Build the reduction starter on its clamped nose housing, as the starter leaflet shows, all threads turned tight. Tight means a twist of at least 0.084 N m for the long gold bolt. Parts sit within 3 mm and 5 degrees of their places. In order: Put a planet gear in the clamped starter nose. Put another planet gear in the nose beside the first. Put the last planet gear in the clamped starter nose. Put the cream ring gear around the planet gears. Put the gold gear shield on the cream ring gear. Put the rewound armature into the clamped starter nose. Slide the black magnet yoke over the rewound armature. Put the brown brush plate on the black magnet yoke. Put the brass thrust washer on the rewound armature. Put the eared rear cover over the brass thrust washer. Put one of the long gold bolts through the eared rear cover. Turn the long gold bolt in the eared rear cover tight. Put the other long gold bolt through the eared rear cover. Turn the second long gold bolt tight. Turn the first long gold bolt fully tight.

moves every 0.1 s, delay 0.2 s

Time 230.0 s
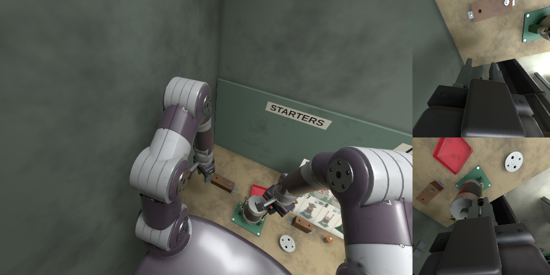C549 R564679308500600500548500412012e561557282 L497678348500600500558500419042e490555327

R500500498501558501500
R500499498501558501500
R500499498500558501500
R500499499500557500500
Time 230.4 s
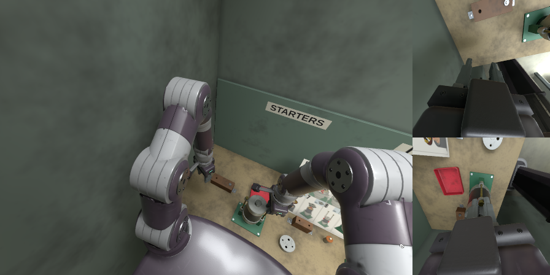C549 R564679308500600500469500405014e561557281 L497678348500600500558500419042e489555327

R500499499500553500500
R500499499500535500500
hold
R500500499500503500500
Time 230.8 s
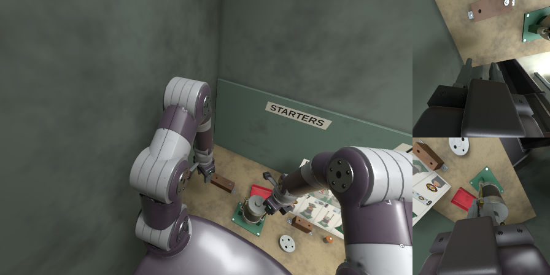C549 R564679308500600500410500456014e561557281 L497678348500600500558500419042e489555327

hold
hold
R500500499501500500512
hold
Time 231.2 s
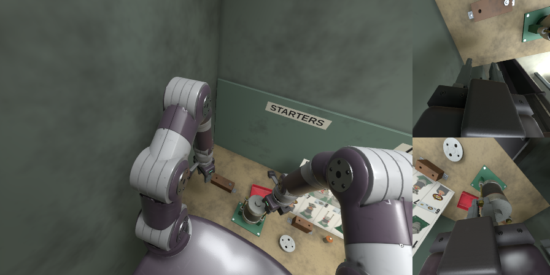C548 R564679308500600500405500468014e561557282 L497678348500600500558500419042e490555327

hold
R500499499
R500497499
R500487499
R500478498500499500503
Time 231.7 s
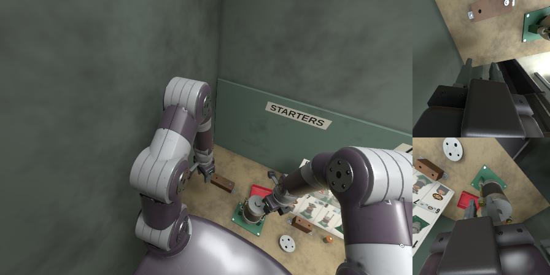C549 R564679308500600500405500468026e561557281 L497678348500600500558500419042e489555327

R503476497500496500500
R506481495500492500505
R508489495500487500500
R510496494499483500505
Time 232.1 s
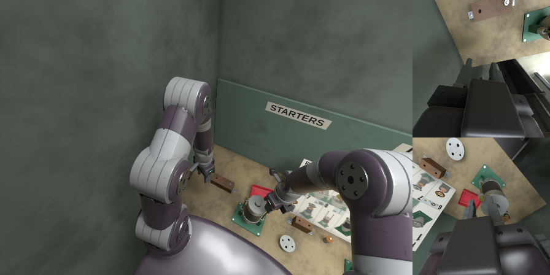C549 R565672308500600501406500466029e560552276 L497678348500600500558500419042e489555327

R511499494499481499500
R512500493500481499505
R512500493500482500500
R511500493500482500505
